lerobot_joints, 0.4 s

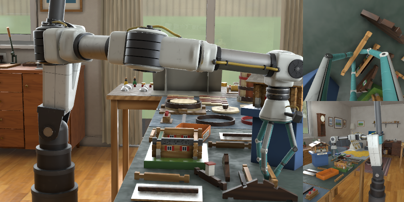R joints 99 45 -100 57 -85 85 14, 686 -354 28, -3 -1 -100, -100 4 3, 27, tips 0 -7 199, 22 14 198, -23 13 199. Torso joints 253. Base. Camera 432 -1606 425, -5 99 -16, 100 6 1
{"j1.pos": 99.0, "j2.pos": 45.1, "j3.pos": -100.3, "j4.pos": 57.3, "j5.pos": -84.6, "j6.pos": 84.9, "j7.pos": 13.8, "grip.pos": 15, "thumb_x.pos": 0.0, "thumb_y.pos": -7.0, "thumb_z.pos": 199.0, "index_x.pos": 22.3, "index_y.pos": 13.8, "index_z.pos": 198.1, "middle_x.pos": -22.8, "middle_y.pos": 13.4, "middle_z.pos": 199.1, "t1.pos": 252.8, "forward.pos": 0.0, "left.pos": 0.0, "turn_left.pos": 0.0}

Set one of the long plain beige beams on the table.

{"j1.pos": 98.3, "j2.pos": 46.3, "j3.pos": -99.9, "j4.pos": 58.9, "j5.pos": -84.5, "j6.pos": 83.1, "j7.pos": 13.7, "grip.pos": 7, "thumb_x.pos": 0.0, "thumb_y.pos": 1.6, "thumb_z.pos": 196.2, "index_x.pos": 20.2, "index_y.pos": 8.7, "index_z.pos": 197.0, "middle_x.pos": -20.8, "middle_y.pos": 7.5, "middle_z.pos": 197.9, "t1.pos": 252.8, "forward.pos": -0.1, "left.pos": 0.1, "turn_left.pos": 0.0}
